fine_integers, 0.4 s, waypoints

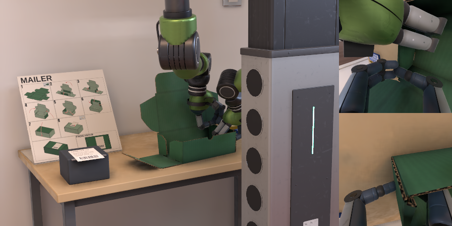R 371 -107 10, 26 19 -95, -13 98 15, 2, tips 0 -6 121, 12 13 128, -12 14 129. L 421 -101 82, 17 -63 -76, -2 77 -64, 0, tips 0 5 127, 12 -4 130, -12 -4 130. Base. Camera -1144 843 492, 88 -43 -20, -44 -90 -3
37139,-10705,1015,-1628,28503,2499,180,0,-560,12087,1152,1300,12819,-1151,1360,12870,42099,-10050,8182,-1195,28073,-10139,0,0,458,12707,1152,-372,13011,-1152,-415,13043,0,0,0

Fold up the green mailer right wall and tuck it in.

36842,-10875,-499,-1517,28712,2243,16,0,313,11881,1151,-78,12264,-1152,-185,12234,42392,-9989,8080,-986,28135,-10159,15,0,465,12733,1152,-427,13013,-1151,-309,12979,35,19,5
